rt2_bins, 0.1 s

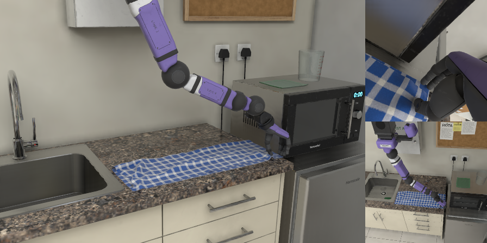R 542 -144 918, -1 -3 -100, 98 -21 0, 27, tips 15 27 122, 21 69 123, 4 69 123, -13 69 119, -28 71 108. Base. Camera -484 -1159 1451, 48 83 -28, 87 -50 1

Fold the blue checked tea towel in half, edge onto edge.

0 127 128 127 128 128 128 202 128 132 126 128 127 127 128 127 127 128 125 128 128 125 128 128 128 128
